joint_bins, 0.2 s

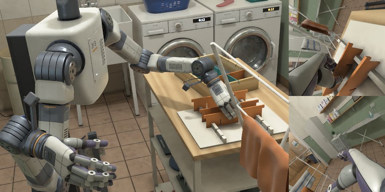R joints -5 16 88 137 72 -87 54, 291 -527 349, 89 36 -27, 38 -92 4, 96, tips 15 -12 123, 21 106 124, 4 106 125, -13 107 122, -28 104 102. L joints 23 40 -32 102 53 -54 -54, 576 207 51, 47 16 -87, -28 96 2, 9, tips 15 -35 124, 21 -60 125, 4 -58 125, -13 -59 122, -28 -61 109. Torso joints 790. Base. Camera 536 -1231 851, -19 88 -44, 98 17 -8

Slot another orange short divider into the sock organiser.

128 128 128 128 128 128 128 255 128 128 128 128 128 128 128 128 128 128 128 128 128 128 128 128 128 128 127 128 129 128 1 128 125 128 128 131 128 128 131 128 128 131 128 128 132 128 128 128 128 128
